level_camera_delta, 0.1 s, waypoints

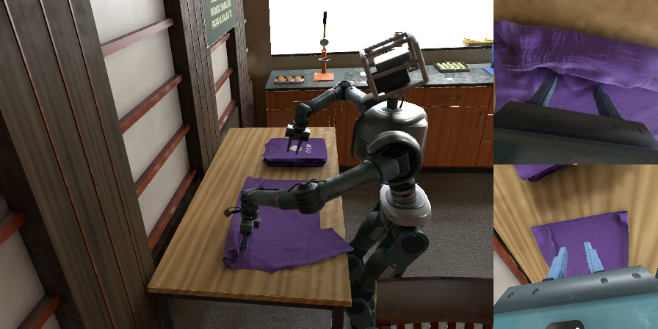R 164 827 1702, -26 97 4, 96 26 -14, 33. L -75 990 1241, -15 99 2, 17 0 99, 70. Base. Camera 1811, -3 46 89, 100 7 0

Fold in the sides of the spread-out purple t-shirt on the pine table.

R500501501 L498503500500499498500 B500500500
